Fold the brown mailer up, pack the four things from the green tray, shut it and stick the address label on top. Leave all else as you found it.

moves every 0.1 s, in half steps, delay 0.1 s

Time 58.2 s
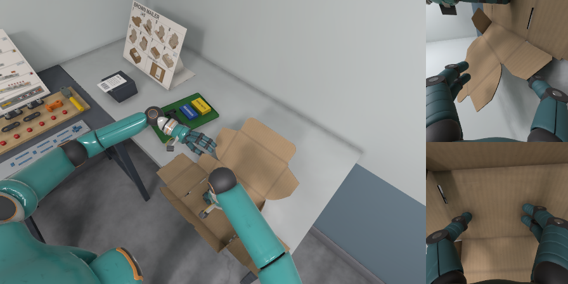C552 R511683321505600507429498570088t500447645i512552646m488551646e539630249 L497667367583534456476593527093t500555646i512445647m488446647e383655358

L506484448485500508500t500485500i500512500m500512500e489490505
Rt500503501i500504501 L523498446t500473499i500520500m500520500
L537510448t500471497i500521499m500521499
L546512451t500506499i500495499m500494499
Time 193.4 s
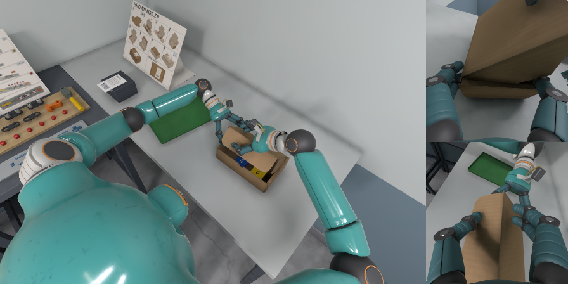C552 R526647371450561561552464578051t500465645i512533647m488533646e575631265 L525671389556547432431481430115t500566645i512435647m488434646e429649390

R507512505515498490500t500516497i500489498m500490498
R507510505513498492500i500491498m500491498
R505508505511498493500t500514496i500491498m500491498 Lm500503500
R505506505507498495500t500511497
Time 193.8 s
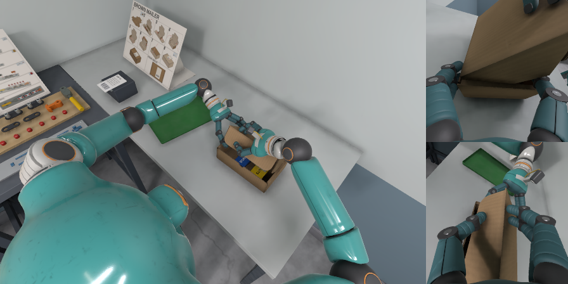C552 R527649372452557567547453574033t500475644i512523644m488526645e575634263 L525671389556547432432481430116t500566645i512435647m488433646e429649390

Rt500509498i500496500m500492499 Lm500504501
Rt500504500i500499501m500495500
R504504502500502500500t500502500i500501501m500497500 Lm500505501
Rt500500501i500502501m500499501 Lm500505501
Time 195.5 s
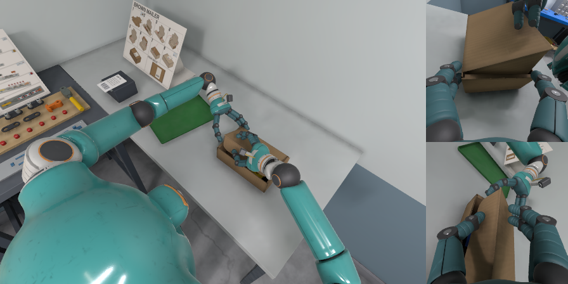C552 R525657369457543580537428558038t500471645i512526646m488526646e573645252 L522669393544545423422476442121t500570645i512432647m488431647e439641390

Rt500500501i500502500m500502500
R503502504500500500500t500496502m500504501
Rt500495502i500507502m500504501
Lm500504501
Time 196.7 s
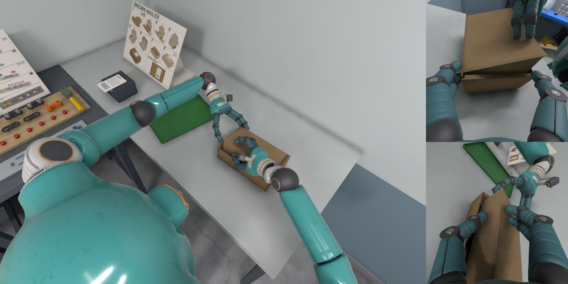C552 R524661368454548575538434565027t500478644i512518645m488525646e573644253 L522669393544545423422476442121t500570645i512432647m488431646e439641390

R496512498453506522500t500506498i500499499m500493498
R496516498464506518500t500501500i500502500m500497499
R497522496481504510500t500497501i500503501m500499500
R499524496489502507500t500496501i500504501m500501500
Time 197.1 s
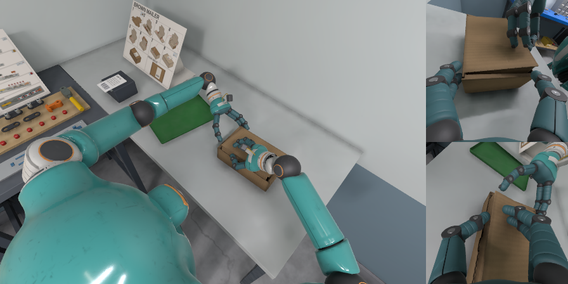C552 R523665367451559564547456577026t500479644i512518644m488525646e573641259 L522669393544545423422476442121t500570645i512432647m488432646e439641390

R498522498491500507500t500498501i500502501m500499500
R500520500491500505500t500498500m500501500
R500524500492500503500i500501500m500499500e499498506 L500500502
R504514497492500503500 L494494515m500504502
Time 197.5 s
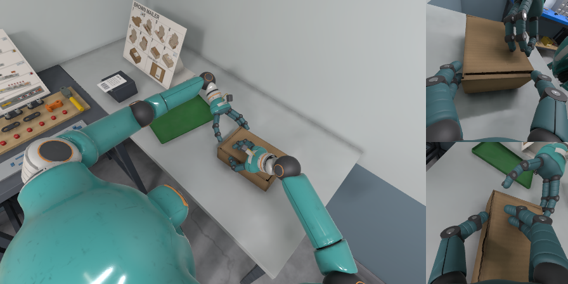C552 R523666367449560562548460578031t500476645i512520645m488528645e573641259 L522669393544545423422476442121t500570645i512432647m488432646e439641390

R509500493m500497501 L488484531t500497500i500503500m500504501
R516474486 L479466540t500489500i500511500m500501500
R517446480m500494500 L471446539t500488500i500512500m500498499
R512444483i500503500 L468444528t500490500i500512500
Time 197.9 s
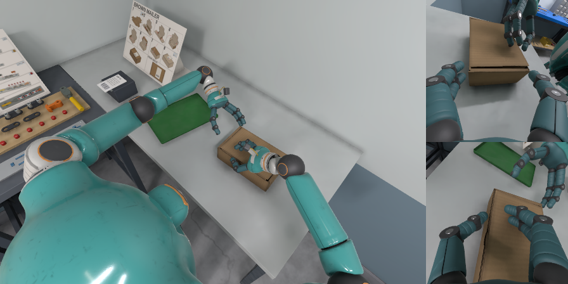C552 R526660364449561560549463579031t500475644i512520645m488526646e575637257 L517662400544545423422476442106t500560646i512441647m488434647e439635392

R503472490t500499501i500504501m500499500 L474458517t500494500i500512500
R500492498 L487480508t500495500i500512500
Rt500499501i500503501 Lt500495500i500512500
R502500500 L500500500t500495500i500512500
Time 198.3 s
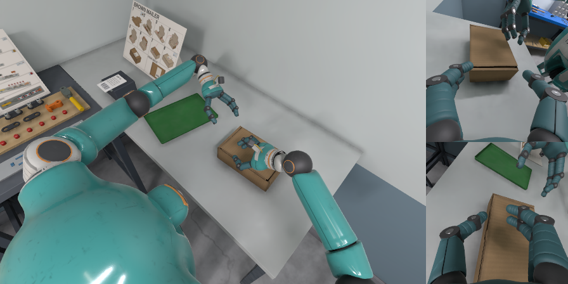C552 R526657363448561560549463579033t500474645i512524646m488524646e576635256 L514656403544545423422476442093t500553646i512455647m488433647e437633394

Rt500499500m500501500 Lt500494500i500512500
Lt500494500i500512500
Lt500494500i500512500
Lt500495500i500512500
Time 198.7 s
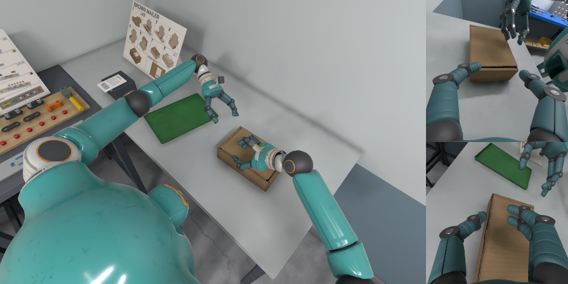C552 R526656362448561560549463579034t500474645i512525646m488525646e576635256 L513656403544545423422476442079t500546646i512469647m488433647e437633394

L500502500t500495500i500505500
Lt500495500i500505500
Lt500494500
Lt500490500
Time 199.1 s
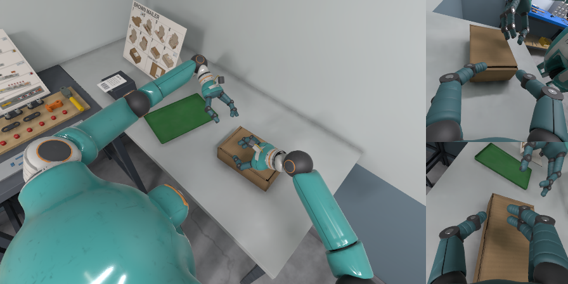C552 R526656362448561560549463579035t500473645i512525646m488525646e576635256 L513657403544545423422476442069t500540646i512476647m488433647e437633394

Lt500489500
Lt500488500
Lt500499500i500501500m500503501
Lt500496499i500505499m500508501
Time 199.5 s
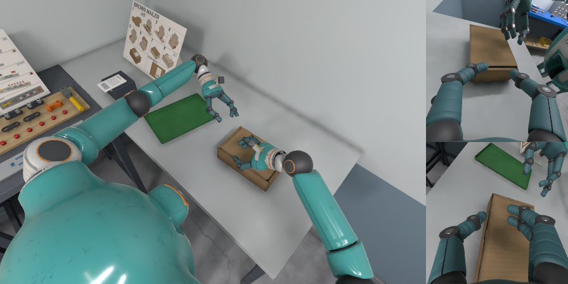C552 R526656362448561560549463579035t500473645i512525646m488525646e576635256 L513657403544545423422476442057t500529646i512477647m488433647e437633394

Lt500495500i500499500m500504500
Lt500495500i500499500m500510499
Lt500497500m500510499
Lm500511500
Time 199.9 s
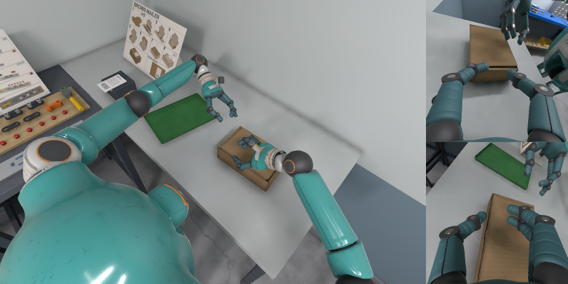C552 R526656362448561560549463579035t500473645i512525646m488525646e576635256 L513657403544545423422476442047t500525645i512478646m488444647e437633394

Lt500499500m500512500
Lm500512500
Lm500512500
Lm500512500
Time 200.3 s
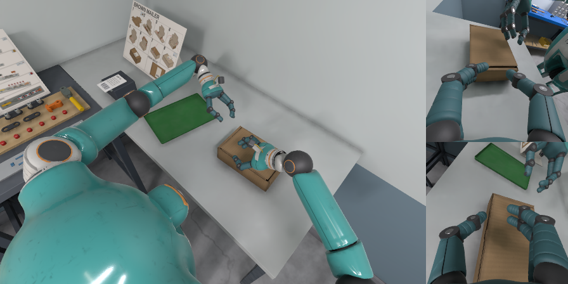C552 R526657362448561560549463579035t500473645i512525646m488525646e576635256 L513657403544545423422476442039t500524645i512478646m488458647e437633394

Lm500512500
Lm500512500
Lm500512500
Lt500494498i500504499m500502499 B498500503
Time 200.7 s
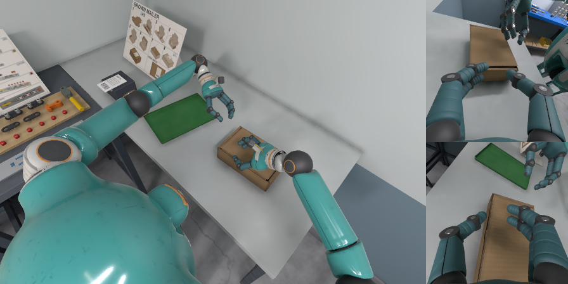C552 R526657362448561560549463579035t500473645i512525646m488525646e576635256 L513657403544545423422476442032t500524645i512478646m488472647e437633394

Lt500500501i500499500m500503500 B489502513
L498500498t500501500i500499500m500503500 B477505525
Lt500503501 B472506530
B479504523
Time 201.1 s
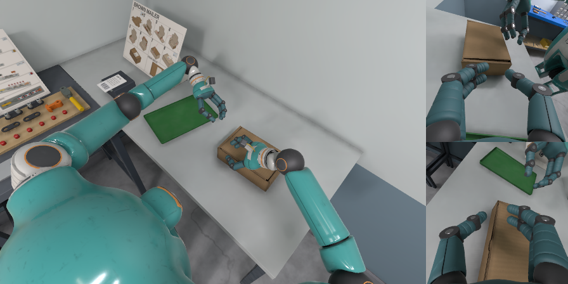C552 R514656362445561557544464582035t500473645i512525646m488525646e570635259 L499657401549545425426476437030t500524645i512478646m488476646e423633388

hold
hold
hold
hold
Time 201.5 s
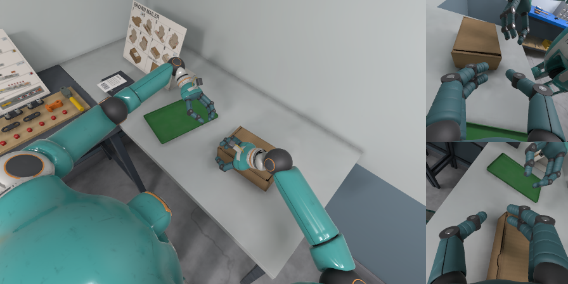C552 R512657362444561556543464583035t500473645i512525646m488525646e569635260 L496657401550545426427476436030t500524646i512477646m488477646e419633386

hold
hold
hold
hold
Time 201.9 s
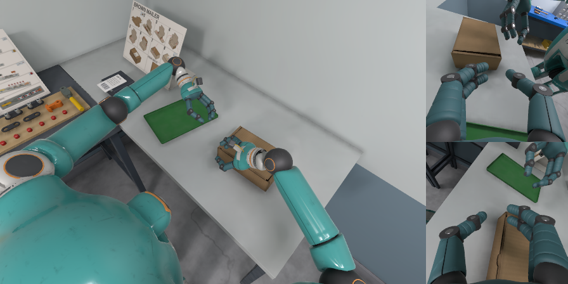C552 R511657362444561556542463583035t500473645i512525646m488525646e569635260 L495657401550545426427476436030t500524646i512477646m488477646e419633386

hold
hold
R540494501496476481500t500501500m500499500 L453500518515496496500
R581488500493452461500m500500501 L405502536529492492500
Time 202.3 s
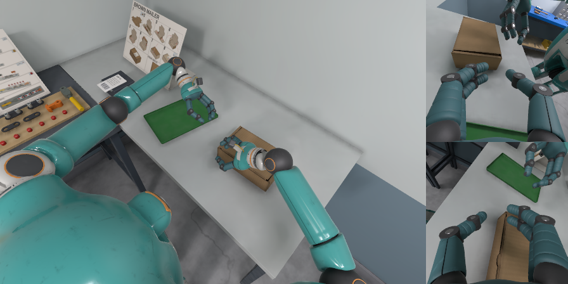C552 R515657362444565551534462586035t500473645i512525646m488525646e569633262 L492657402551548429428480434030t500524646i512477646m488477646e414635387

R593480502492440455500t500502500i500499500m500499500 L379500545534488488500
R597482500490436450500t500507498i500495499m500495499 L373502547536488486500
R601482497490434448500t500504500i500496500m500495500 L371502546538488487500
R603482497488434448500t500504501 L373500545538488487500e366494477
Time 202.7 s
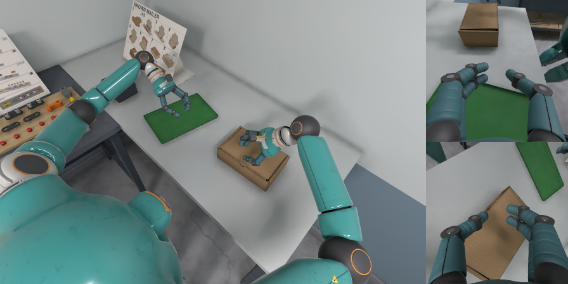C552 R537653361455587521478466591026t500478644i512522646m488522646e566620276 L464657413562560450434507426030t500524646i512477646m488477646e382639386

R603484499488434448500t500502501i500497501m500496501 L373500545538490487500
R601484499491434446500t500499500i500501500m500499500 L373502547538490489500
R599486496491436446500t500505498i500496499m500495498 L373504547538488489500
R599484496490436448500t500503500i500496500m500497500 L373502545540488487500
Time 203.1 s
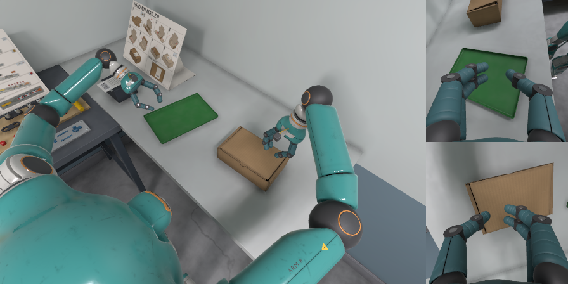C552 R560650360487599499428492569023t500480645i512520646m488519646e560607288 L436658423571565475442535426030t500524646i512477646m488477646e355637377

R577488498491450459500t500503500i500498500m500497500 L373504545538488489500
R549494498495468473500t500499501i500501501m500501501 L373504547538488489500
R524498499498484486500t500501500i500499500m500499500 L373504547538488489500
Rt500507497i500494498m500495498 L373506545538488489500
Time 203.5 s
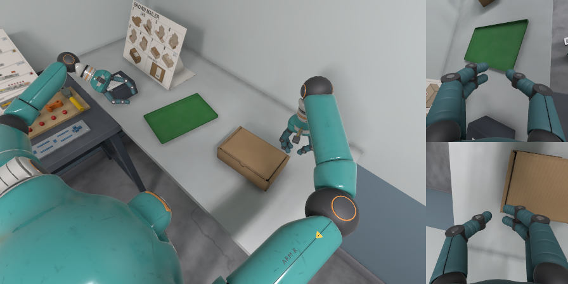C552 R572648359510599494412511547018t500482645i512519646m488517646e558603290 L408658434578562501452560436030t500524646i512477646m488477646e339637364

Rt500499500i500501500m500499500 L373506545540488487500
Rt500504499i500497499m500496499 L375506547540488487500e476520465
Rt500497501i500502501m500502501 L375506547538488489500
Rt500503499i500497499m500498499 L375506547538488489500
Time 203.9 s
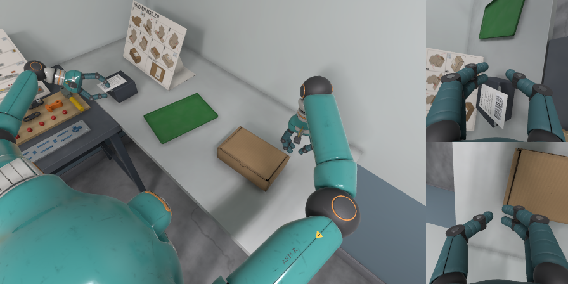C552 R572648359510599494413512547012t500485644i512516645m488514646e558603290 L380658444583551525464581454030t500524646i512477646m488477646e334641356

Rt500497501i500500501m500502501 L394506539533490490500
Rm500502501 L422506528525494493500
L458504517514496498500
Rt500499501 L487500506
